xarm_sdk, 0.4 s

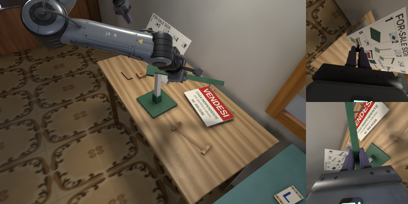R 303 -437 288, 53 40 -75, -35 -70 -62, 20. L 196 208 250, 43 4 -90, 78 -53 34, 12. Base. Camera 2 -992 790, 20 65 -74, 96 -27 3
right.set_servo_cartesian([303.1, -436.9, 288.4, -140.6, -13.3, -37.4])
right.set_gripper_position(179)
left.set_servo_cartesian([195.7, 207.6, 249.9, 159.2, -15.1, 61.3])
left.set_gripper_position(108)
base.move(0.0, 0.0, 0.0)

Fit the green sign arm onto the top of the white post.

right.set_servo_cartesian([312.8, -376.3, 341.6, -126.9, -11.8, -29.1])
right.set_gripper_position(0)
left.set_servo_cartesian([196.1, 207.4, 249.9, 159.2, -15.1, 61.3])
left.set_gripper_position(0)
